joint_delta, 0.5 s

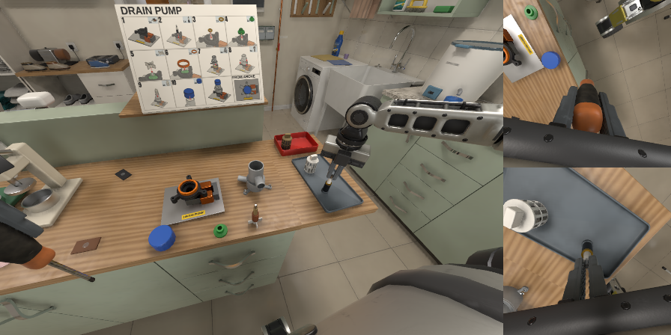R joints 100 81 -111 110 88 -78 78, 374 -395 89, 0 0 -100, -76 -65 -1, 7. L joints 112 60 -79 132 -60 104 125, 280 200 287, -2 -1 -100, -74 67 1, 29. Torso joints 456. Base. Head -20 44. Camera 117 -28 473, 68 -25 -69, -34 -94 0

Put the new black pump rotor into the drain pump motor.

R525508529507520450497493 L500500500500500500500471 B500500500 E501500
